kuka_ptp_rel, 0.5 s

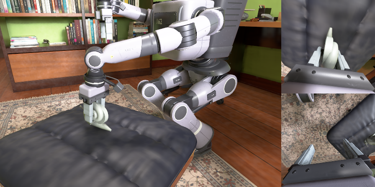R joints 106 13 -86 80 -76 100 -110, 450 -38 728, 0 0 -100, 0 100 0, 94. L joints 81 32 -95 48 96 -72 -42, 601 312 488, 8 -11 -99, 83 56 0, 45. Torso joints 20. Camera 701 935 806, -38 -85 -36, -91 41 0

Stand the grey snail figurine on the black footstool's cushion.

L: PTP_REL {A1 -0.48, A2 -0.41, A3 0.04, A4 -0.96, A5 -0.08, A6 0.23, A7 -1.59}
L: GRIP(34.8)
